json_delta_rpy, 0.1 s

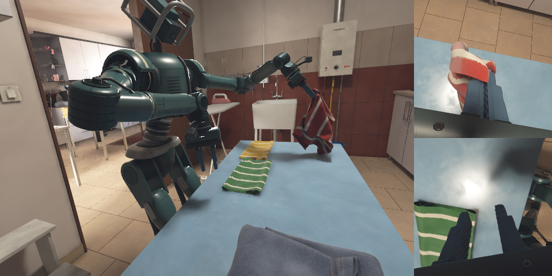R 312 -193 911, 13 1 -99, -93 -35 -13, 31. L 628 278 1088, 65 0 -76, -1 -100 0, 2. Base. Camera 574 -764 1172, -40 88 -25, 91 40 -8

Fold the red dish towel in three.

{"left": {"position": {"x": -1.3, "y": -6.0, "z": 15.8}, "rotation": {"roll": 0.0, "pitch": -0.8, "yaw": 0.0}, "grip": 0.01}}
